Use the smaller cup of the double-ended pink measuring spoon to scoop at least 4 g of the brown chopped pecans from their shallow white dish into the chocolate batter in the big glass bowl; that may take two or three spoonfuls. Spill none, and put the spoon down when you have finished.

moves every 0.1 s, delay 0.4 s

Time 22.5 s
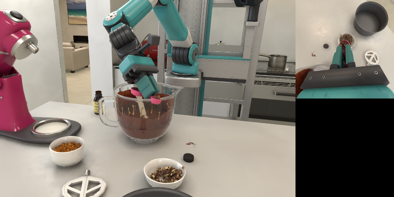C519 R503547400543567440433480429009e507477484

R495484536491512489500
R495486531489510490500
R496487528487509490500
R496489523486509491500
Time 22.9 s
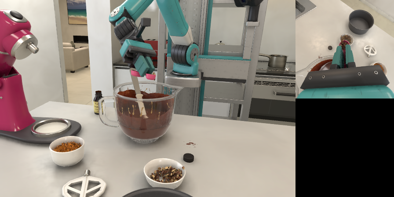C519 R500537418537552423418479447009e510465501

R497488519485508493500
R497489514485508494500
R498491511485507498500
R499495506486501518500
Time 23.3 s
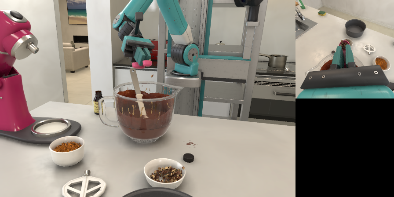C519 R498531431530533411408485463009e509462511

R499498501488496539500
R500499500489494550500
R501500500489494552500
R500501500489494553500
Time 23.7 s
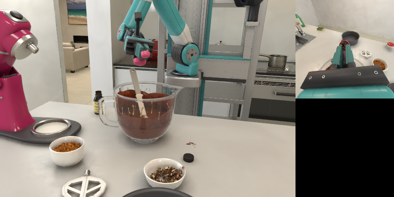C519 R497527437521512403405481477009e504464514

R500501500489494553500
R500500500489494552500
R500500500489494552500
R500500500489495552500
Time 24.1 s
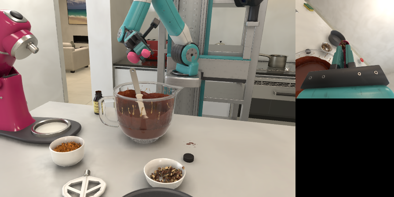C519 R497526437521511403444420479009e502465514

R501500500488494553500
R501499500489494552500
R500500500489494553500
R500500500489495552500
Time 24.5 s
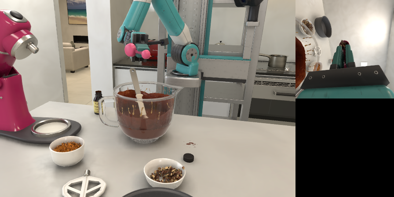C519 R496527437521511403517402493009e502465514

R502500498489494549500
R518500492493492531500
R528500488497491511500
R507500497499498502500
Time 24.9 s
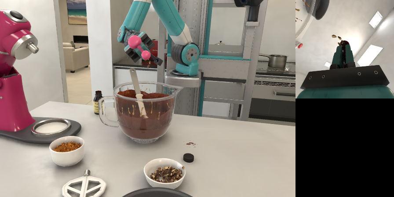C519 R497527437522511403580441511009e502465514

R481500509500505500500
R494500504500501500500
R518500492500495500500
R506500496500499500500
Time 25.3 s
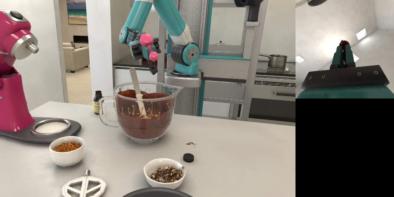C519 R504527434528510405594475525009e504465511

R480499509500506500500
R477499511500506500500
R491500504
hold
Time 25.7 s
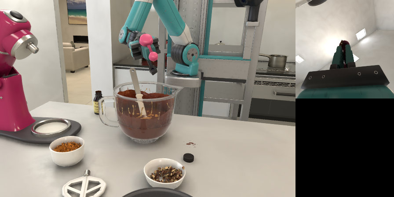C519 R504527434528510405594476525009e503465511

hold
hold
hold
hold
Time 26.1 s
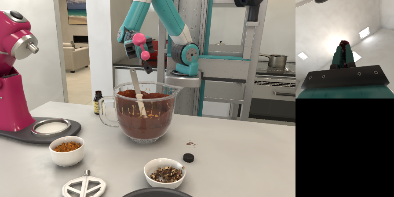C519 R497527437522510403595476519009e502465514

hold
hold
hold
hold
